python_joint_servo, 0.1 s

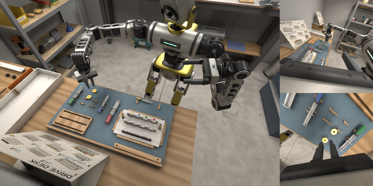R joints 77 64 -72 98 -95 97 -28, 447 -345 109, 0 0 -100, 87 -50 0, 20. L joints 24 29 26 144 -74 89 -5, 299 146 326, 34 -92 -17, -94 -34 0, 110. Torso joints 356. Base. Camera 804 201 771, -53 -31 -79, -49 87 -1
right.servo_j([1.352, 1.116, -1.260, 1.704, -1.654, 1.697, -0.482])
right.gripper.move(0.020)
left.servo_j([0.421, 0.498, 0.456, 2.510, -1.293, 1.547, -0.080])
left.gripper.move(0.110)
torso.move(0.356)
base.move(0.000, 0.000, 0.000)

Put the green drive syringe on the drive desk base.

right.servo_j([1.368, 1.120, -1.248, 1.707, -1.644, 1.713, -0.474])
left.servo_j([0.420, 0.498, 0.457, 2.511, -1.293, 1.547, -0.080])
